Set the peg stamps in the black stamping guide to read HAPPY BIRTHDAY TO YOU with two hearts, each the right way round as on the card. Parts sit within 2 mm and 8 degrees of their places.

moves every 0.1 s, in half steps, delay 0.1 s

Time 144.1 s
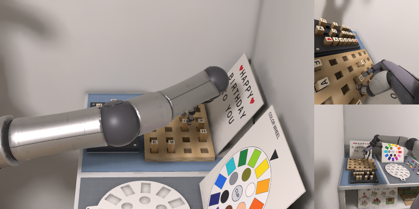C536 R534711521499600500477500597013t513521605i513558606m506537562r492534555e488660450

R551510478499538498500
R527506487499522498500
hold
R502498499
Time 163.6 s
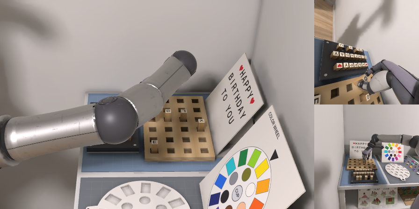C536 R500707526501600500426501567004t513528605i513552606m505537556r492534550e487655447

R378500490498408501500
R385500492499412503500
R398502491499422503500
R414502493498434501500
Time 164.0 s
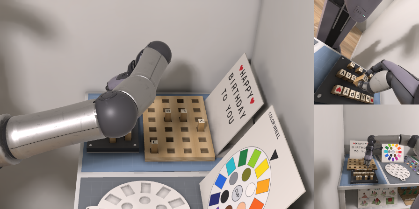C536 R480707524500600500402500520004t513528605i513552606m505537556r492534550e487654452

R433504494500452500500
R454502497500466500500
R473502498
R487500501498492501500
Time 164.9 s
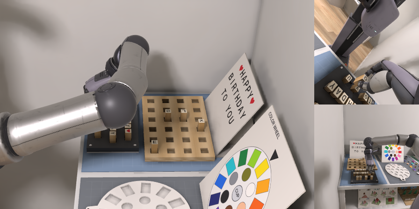C536 R471707524500600499400500495004t513528605i513552606m505537556r492534550e486653456

R500516500502500510500
R503530501501500513500
R503542501499498513500
R501544502e508532510
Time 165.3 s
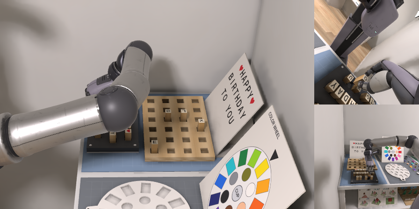C536 R471712524494600500400494495004t513528605i513552606m505537556r492534550e487656457

R498536501
R498526501
R498520501
R498518501
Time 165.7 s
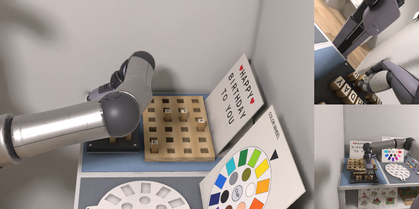C536 R472717524492600499400492494004t513528605i513552606m505537556r492534550e488660458

R498516501
R498514501
R498512501
R498508501
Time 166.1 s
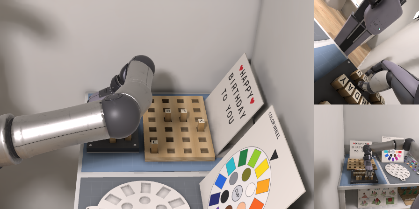C536 R472720524492600499400492494004t513528605i513552606m505537556r492534550e488661458

hold
hold
R496500501
hold
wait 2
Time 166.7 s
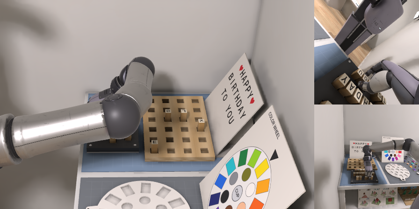C536 R471721524492600500400492494004t513528605i513552606m505537556r492534550e488661458

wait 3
Rt500503499i501496499
Rt500499500i500499500
Rt500498500i500502500
R498496501t500498500i499503500
R498486501t500497500i499504500
R498472501t500496500i499504500
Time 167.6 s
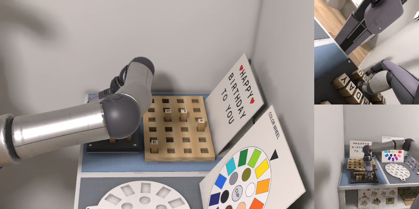C536 R471721524492600499400492494007t513526605i513555606m505537556r492534550e488661458

R497448499t500497500i500501500m500500502r500500502
R496428500m500501503r500500504
R496410500i500499499m500501503r500500504
R492404497i500499499m500501503r500500503
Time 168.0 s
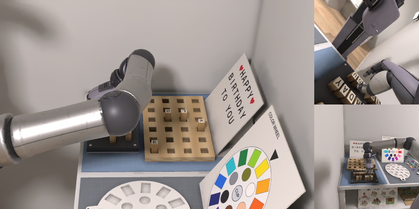C536 R471712524492600500400492494012t513523605i512557606m506537558r492534553e487656457

R484404493r500500502
R474410489t500497500i500503500
R471428488t500488500i500511500m500500501
R474446489t500484500i500515500
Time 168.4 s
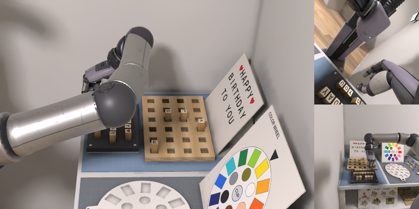C536 R469696522492600500400492494014t512521605i512558605m506538560r492534555e485650454

R482470492
Ri500507500m500499502
R496496500
hold
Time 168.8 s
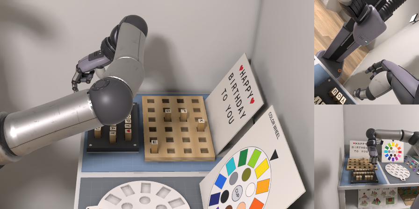C536 R466690521492600500400492494035t512507605i512571605m506537562r492534555e484648453

hold
hold
hold
hold
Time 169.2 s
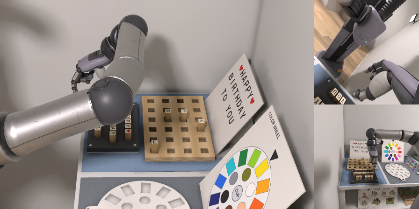C536 R466690521492600500400492494035t512506605i512572605m506537563r492534555e484648453

hold
hold
hold
hold
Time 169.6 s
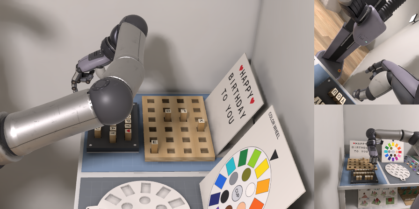C536 R466690521492600500400492494035t512506605i512572605m506537563r492534555e484648453

done
